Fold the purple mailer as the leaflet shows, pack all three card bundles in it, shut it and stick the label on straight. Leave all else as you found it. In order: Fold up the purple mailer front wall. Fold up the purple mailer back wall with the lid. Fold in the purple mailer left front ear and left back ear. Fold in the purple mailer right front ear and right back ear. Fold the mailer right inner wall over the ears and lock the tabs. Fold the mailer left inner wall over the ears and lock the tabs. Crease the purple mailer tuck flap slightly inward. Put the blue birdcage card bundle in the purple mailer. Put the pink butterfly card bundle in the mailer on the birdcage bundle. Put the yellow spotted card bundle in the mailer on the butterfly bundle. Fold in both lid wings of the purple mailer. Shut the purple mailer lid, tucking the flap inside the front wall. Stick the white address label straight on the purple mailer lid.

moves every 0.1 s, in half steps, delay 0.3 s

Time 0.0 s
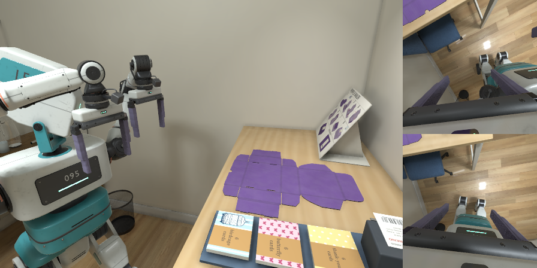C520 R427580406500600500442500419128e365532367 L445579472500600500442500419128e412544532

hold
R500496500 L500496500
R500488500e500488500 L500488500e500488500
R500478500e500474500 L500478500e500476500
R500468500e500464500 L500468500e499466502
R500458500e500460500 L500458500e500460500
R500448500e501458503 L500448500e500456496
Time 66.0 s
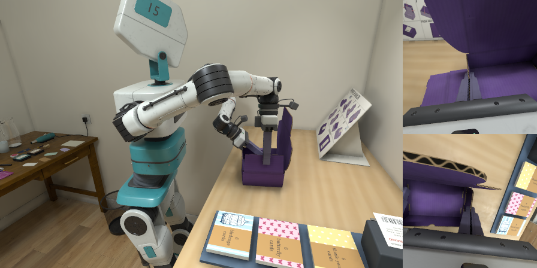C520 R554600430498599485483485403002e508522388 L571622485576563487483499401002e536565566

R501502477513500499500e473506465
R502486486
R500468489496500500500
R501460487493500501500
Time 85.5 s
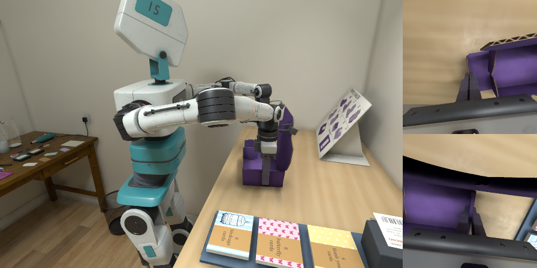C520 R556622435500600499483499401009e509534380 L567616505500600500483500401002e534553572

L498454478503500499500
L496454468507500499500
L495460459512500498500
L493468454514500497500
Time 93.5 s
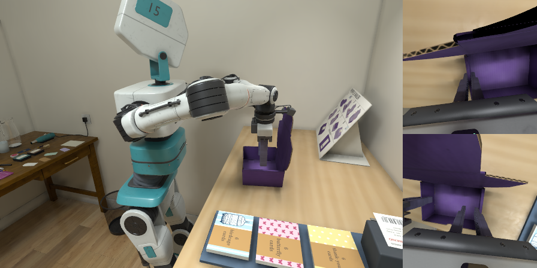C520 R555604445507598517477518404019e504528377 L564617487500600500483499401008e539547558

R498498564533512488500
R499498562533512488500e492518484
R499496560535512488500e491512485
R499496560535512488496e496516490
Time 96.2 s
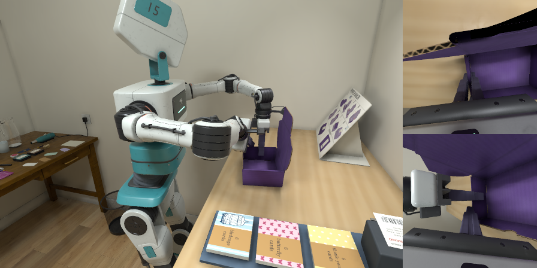C520 R554606489541558571472582450000e505550372 L564618487500600500483500401009e539547557

R501552492
R501554492493502508500
hold
hold
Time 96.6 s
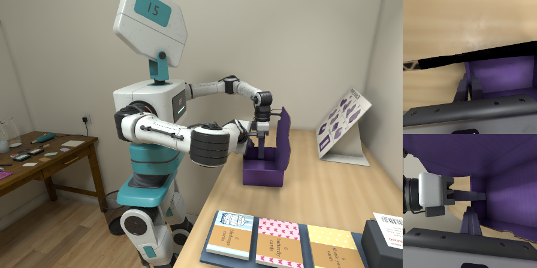C520 R554607489542555572474583452000e504554370 L564621487501600500483500401010e539549557

hold
hold
R502532494e512480513 L500516500498500504490e501506498
R502512496e513464516 Le500504500
R502496496
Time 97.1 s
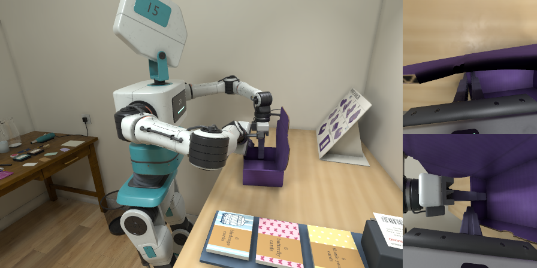C520 R554607489542554573474584453000e504555370 L564621487501600500483500401010e539549557

R500482494
R496474477
R492474460
R487476436
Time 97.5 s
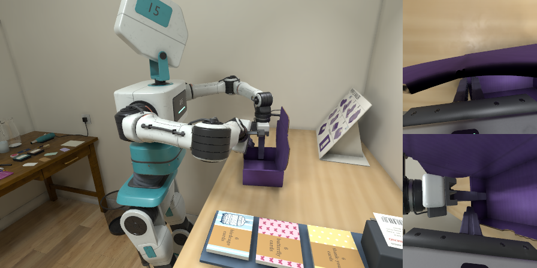C520 R554606489541557571471582451000e505550371 L564621487500600500483500401010e539549558

R486474419499502502510e432456444
R488466417498508506507e431458452
R493462428496516509510e439464464
R500462446495524513500
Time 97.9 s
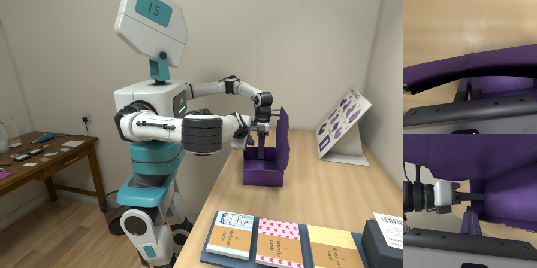C520 R552601482541559570471581449000e498544364 L564621487500600500483500401009e539549558

R507464462492530514505
R511468474491532516500
R513468479493534517517
R514468482493534517500
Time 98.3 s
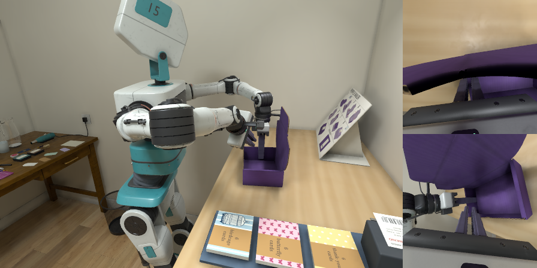C520 R550592464545563564460578452005e485535356 L564621487500600500483500401009e539549558

R514468482491532516506
R511468483491532516500
R509468482492532514506
R509468482492532514500e506450537
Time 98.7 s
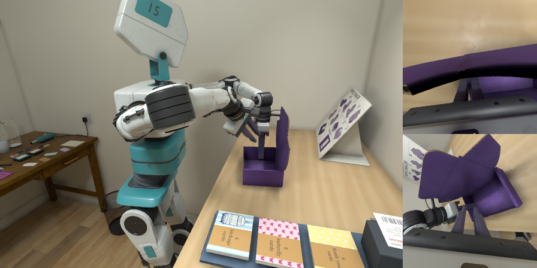C520 R552584459551572547439569460021e486527360 L564621487500600500483500401009e539549558

R510466480493534517506
R510466480493534517500
R509468482491532516506
R508468481491532516500
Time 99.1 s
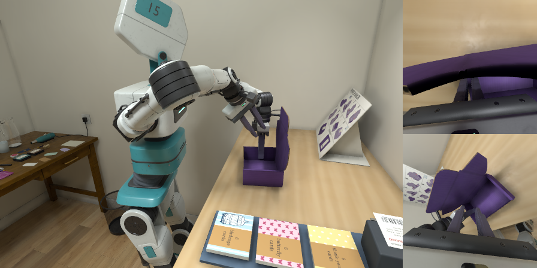C520 R553577455552580530424559474033e487517367 L564621487500600500483500401009e539549558

R508468481494532515506
R509466482492532514500
R514466482492532514504
R529466482492530514500
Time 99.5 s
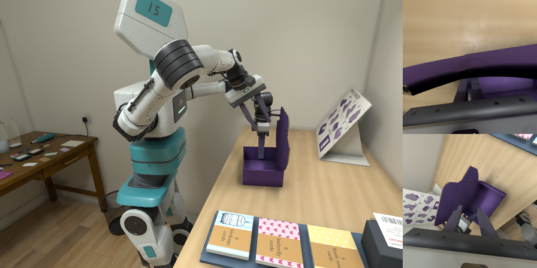C520 R555570452547587514413549489045e489508376 L564621487500600500483500401009e539549558

R545468479495524513500
R555478481497514507500
R555488486e517502526
R538494492
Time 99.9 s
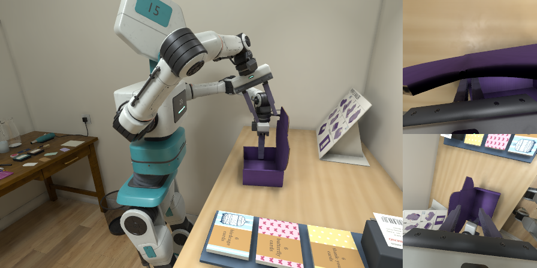C520 R558561447537593497408538511055e492503386 L564621487500600500483500401009e539549558

hold
hold
hold
R512526498499498497492
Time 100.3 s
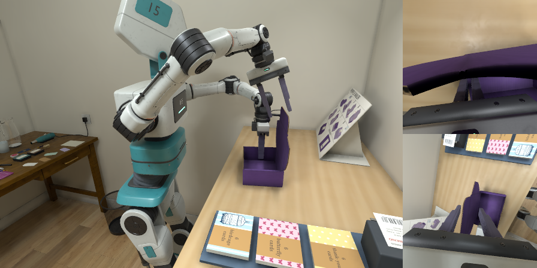C520 R568557444534594494408534517055e496503392 L564621487500600500483500401009e539549558

R520548498499498497475
R523556496
R520550498501500498500
R513530499
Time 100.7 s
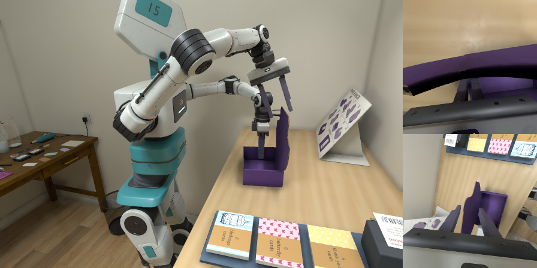C520 R569559444535593494408535516055e497504392 L564621487500600500483500401009e539549558

hold
R502502501
R502502501500500500470
hold
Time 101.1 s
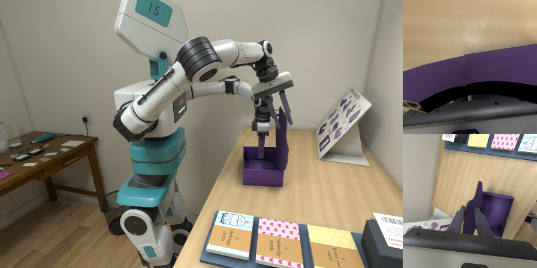C520 R573569444536593494408537516030e500508391 L564621487500600500483500401009e539549558

hold
R503500497500500500500
R508500497
R530506495499500493500 L500512500502502501500
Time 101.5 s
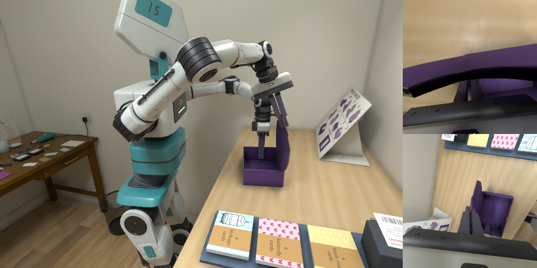C520 R573569444536593494408536516002e500508391 L564621487500600500483500401009e539549558

R554512490497500486500
R558520489496500477500
R552524489495500470500
R540526492494500467500e491494494
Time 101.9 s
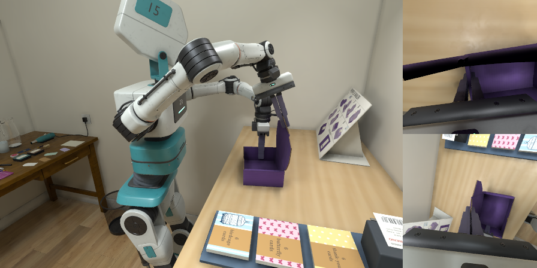C520 R575569443537593494408537515002e501508391 L564621487500600500483500401009e539549557

R531526493495500465500
R524526495493500465500
R519526495494500467500
R515526495494500472500
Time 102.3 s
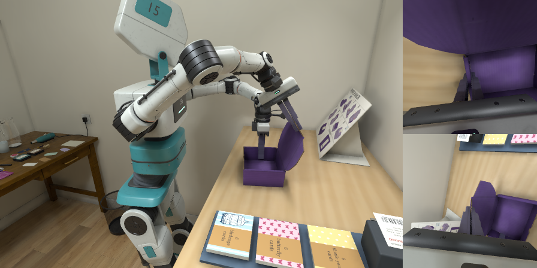C520 R585572442555583491418556514002e500509391 L564621487500600500483500401009e539549557

R510522496496500477500
R498510499498502499500
R485498500504502523500e490486503
R476488501505502535500
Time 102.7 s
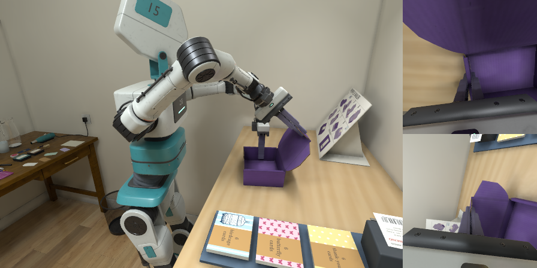C520 R590576441576564488437577511002e499508390 L564621487500600500483500401009e539549557

R471486501505502535527
R468484504504500532500
R464480505505500530540
R464470505502500520500
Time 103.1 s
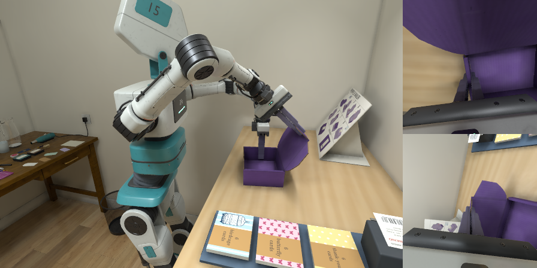C520 R587574441569572489429569512002e498506390 L564621487501600500483500401009e539549557

R465456505501500509532
R467450506500500504500
R474456505
R488474504
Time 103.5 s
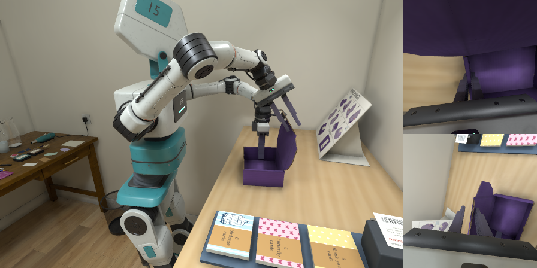C520 R580570442553585491417553514029e497505390 L564621487501600500483500401009e539549557

R497494501
hold
R503502499
hold
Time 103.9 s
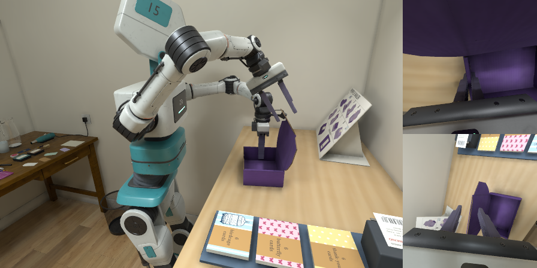C520 R573560443550586492415551514050e494502390 L564621487501600500483500401009e539549557

hold
hold
R504502502
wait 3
L502502501500500500500
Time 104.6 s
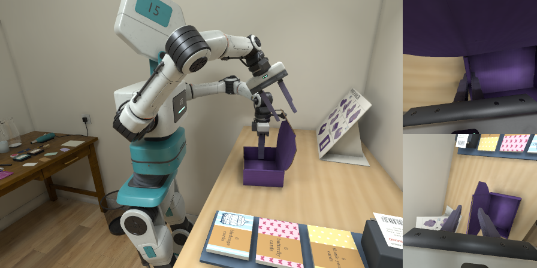C520 R573560444550586492415551514050e494502390 L564621487501600500483500401009e539549557

hold
hold
hold
L500500500
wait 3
R484506476502500512500 L500500500500500500517
R465510453504500523504 L500496500
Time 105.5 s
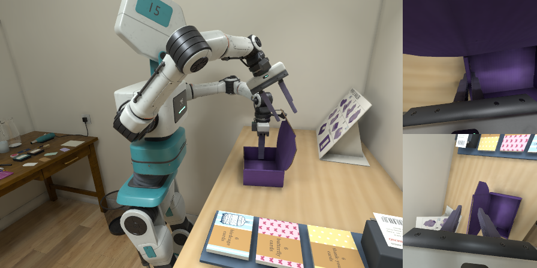C520 R574560444550586492415551514050e494502390 L564621487501600500483500401009e539549558

R453512435505500530500 L500480500501502503500
R445514428505500535507 L499458502
R442516425507500535500 L499438502
R442516425505500535505 L498428504500496500500
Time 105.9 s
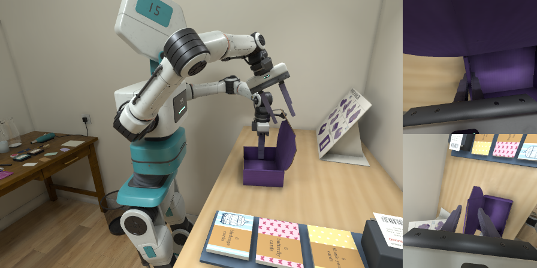C520 R570561439543590493411543515050e493503386 L564621487501600500483500401009e539549558

R440520424504502532500e481520462 L499436513500488500500
R442526425504502528508e473520459 L499452523500480500500
R442534429502502522500 L498466536500474500500
R442542431502504516509 L498472542500468500503
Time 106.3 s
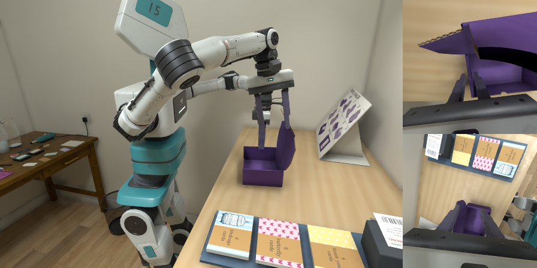C520 R556565420515599498402515516062e489509375 L564607487500600500485500401026e538543558

R445548434501506509500 L497474544500464500500
R448552438499506502509 L498474542500464500500
R449554438498506499500 L499474540501464503500
R449554438499506502509e441540454 L500474537501466503500
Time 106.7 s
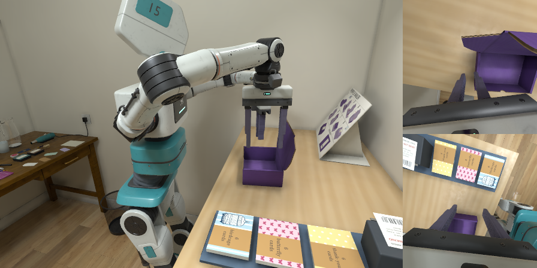C520 R545571406501600500402501518079e482515364 L563600494500600500503500400026e536540564

R449556438499504502500e439542458 L504476532500466500500
R449556440499504502509e438548462 L507476531500464500500
R449554440500506500500 L508476527502464501500
R449554440500506500506 L510478523502466501500
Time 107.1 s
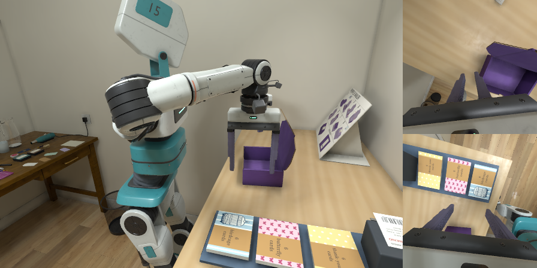C520 R532585391500600500403500523097e469524353 L563593504499600500533500406029e532537571

R455556447499504502500 L511476522500466500500
R463558457499504502500 L511476520500464500500e491482507
R479556476 L511478520500464500500
R492552493 L512478518500464500500
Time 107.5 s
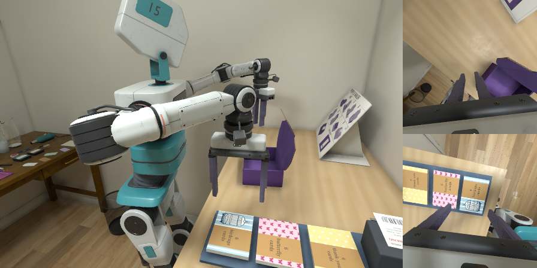C520 R520597377501600501404501527112e454537345 L565588510499600500557500418029e530535574

R500530500 L513478520502466501500
L513476520503466499500
R500500500 L512476518501464498500
L511476520500464500500
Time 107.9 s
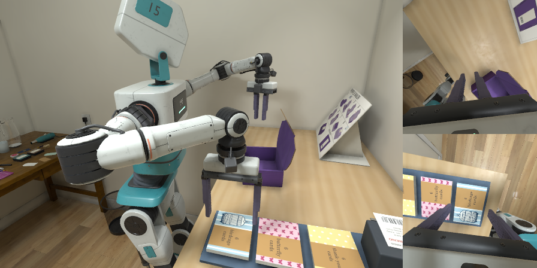C520 R516609373500600500404500528112e448545343 L568583514499600500578500437029e528532576

L511476520500466500500
L512478518500466500500
L512480518500466500500
L511480515500470500500
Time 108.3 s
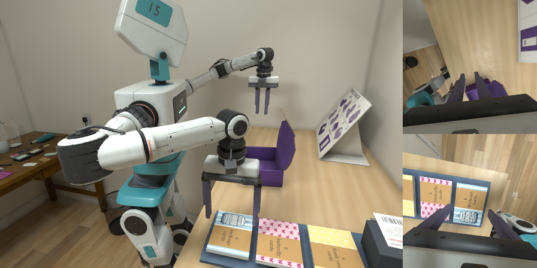C520 R517609373500600500404500528112e448545343 L571577519500600500592500461029e527530576

L505488509500484500500
hold
hold
hold
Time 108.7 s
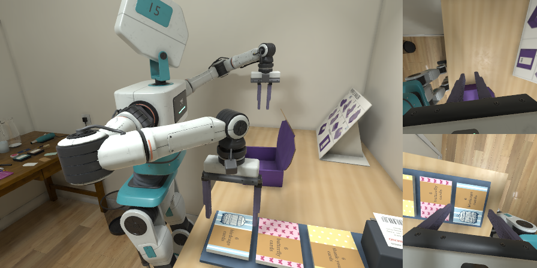C520 R517609373500600500404500528112e448545343 L573573522499600499599500483029e526528577

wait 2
R498498499
L499500497500498500500
R500500500
L500500500
hold
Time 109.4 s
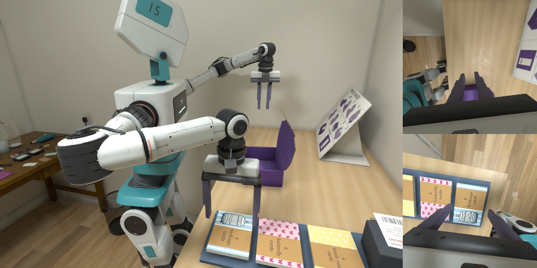C520 R516609373500600500404500528112e448545343 L573573522499600500599500484029e526528577

R501510498
R503526497
R505538498500502500500
R504540500
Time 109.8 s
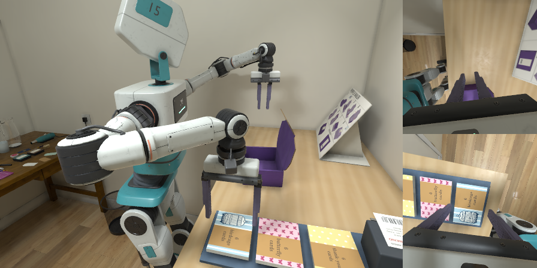C520 R516609373500600500404500528112e447545343 L573573522500600500599500484029e526528577

R502534501
R500528500
R500520500
R500510500
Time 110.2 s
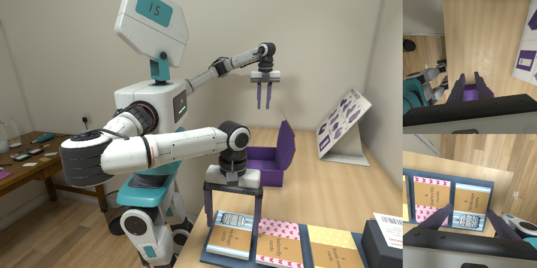C520 R517617372500600500404500529112e448546343 L573573522500600500599500484029e526528577

hold
hold
R500500500500500500482
hold
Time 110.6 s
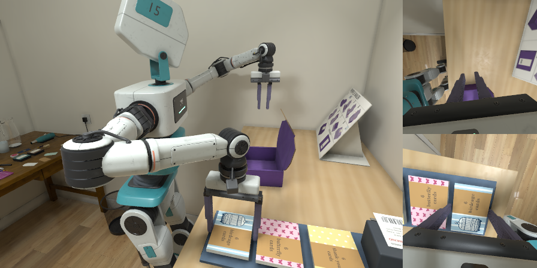C520 R517621373500600500404500529112e449547343 L573573522500600500599500484029e526528577

hold
hold
hold
hold
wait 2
